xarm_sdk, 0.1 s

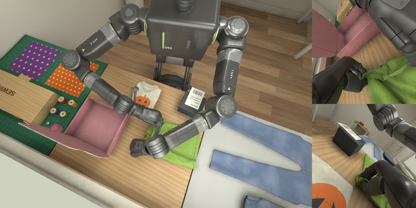R 409 -42 23, 2 29 -96, 5 96 29, 0, tips 15 45 122, 26 55 126, 4 56 126, -13 49 122, -27 51 110. L 575 -90 25, 15 11 -98, 7 99 12, 0, tips 17 -43 123, 22 -58 126, 4 -56 124, -13 -52 122, -27 -54 110. Base. Camera 613 -1 779, -36 -8 -93, -19 98 -1
right.set_servo_cartesian([408.6, -41.7, 23.0, 163.2, 0.5, 176.6])
right.set_gripper_position(0)
right.move_thumb(15.4, 45.1, 122.2)
right.move_index(25.7, 55.2, 126.1)
right.move_middle(3.6, 55.7, 125.7)
right.move_ring(-12.8, 48.6, 121.7)
right.move_little(-27.2, 50.7, 109.5)
left.set_servo_cartesian([575.1, -90.3, 24.5, 173.0, 8.2, 175.2])
left.set_gripper_position(0)
left.move_thumb(16.7, -43.1, 122.6)
left.move_index(21.8, -58.4, 125.6)
left.move_middle(4.2, -56.2, 124.4)
left.move_ring(-12.6, -52.4, 121.6)
left.move_little(-27.1, -54.3, 109.5)
base.move(0.0, 0.0, 0.0)

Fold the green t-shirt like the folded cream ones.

right.set_servo_cartesian([408.5, -45.1, 23.5, 167.8, 0.4, 176.6])
right.set_gripper_position(8)
right.move_thumb(15.7, 38.1, 123.7)
right.move_index(21.8, 56.6, 124.7)
right.move_middle(4.0, 57.8, 124.7)
right.move_ring(-12.3, 56.8, 121.7)
right.move_little(-27.7, 60.5, 110.0)
left.set_servo_cartesian([575.0, -94.1, 24.7, 176.5, 7.9, 175.7])
left.set_gripper_position(74)
left.move_thumb(15.2, -34.5, 124.5)
left.move_index(20.9, -59.3, 125.6)
left.move_middle(4.3, -60.1, 125.4)
left.move_ring(-12.6, -60.0, 121.7)
left.move_little(-27.6, -60.5, 109.0)
